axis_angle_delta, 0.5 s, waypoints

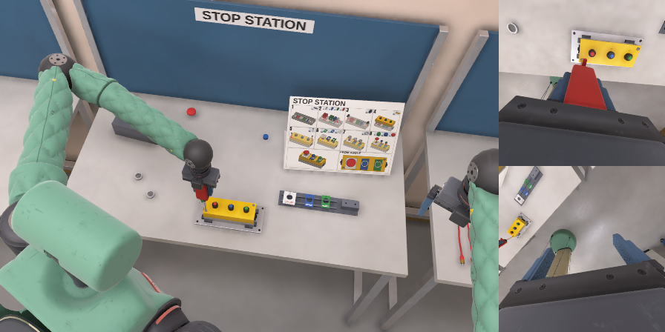R 604 -533 649, 0 0 -100, 0 -100 0, 110. L 532 127 210, 0 -1 -100, 35 -94 0, 42. Base. Camera 1 -429 1525, 45 31 -84, 59 -80 2

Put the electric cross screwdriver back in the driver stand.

right position: 0.1 0.0 0.0
left position: 0.0 0.0 -0.6; rotation: -0.51 0.86 0.01 0.3; gripper: 3.1
base: 0.0 0.0 0.0
